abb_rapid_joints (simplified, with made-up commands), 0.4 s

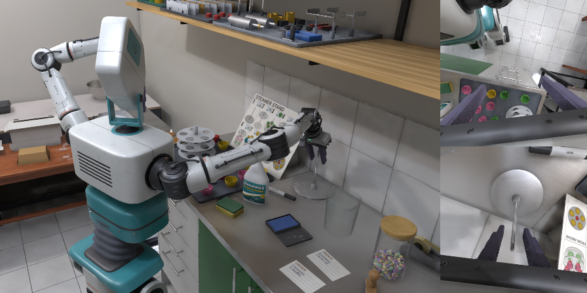R joints 108 36 -115 49 103 -60 15, 730 -377 147, 50 -2 -87, 5 100 0, 44. L joints -2 136 43 109 148 -102 45, 285 249 350, 0 0 -100, 0 100 0, 128. Torso joints 385. Base. Camera -635 -940 878, 71 56 -43, 63 -78 2
T_ROB_R: MoveAbsJ [107.8,35.5,-115.2,49.2,103.1,-59.7,15.4], v10, fine, tool0;
T_ROB_R: g_MoveTo 43.7;
T_ROB_L: MoveAbsJ [-1.6,136.0,43.4,108.7,147.6,-101.6,44.9], v10, fine, tool0;
T_ROB_L: g_MoveTo 128.0;
Set_torso [384.7];
Set_base [0.0,0.0,0.0];

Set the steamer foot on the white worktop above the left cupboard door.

T_ROB_R: MoveAbsJ [107.9,35.6,-115.3,49.5,102.7,-59.6,15.7], v10, fine, tool0;
T_ROB_R: g_MoveTo 3.7;
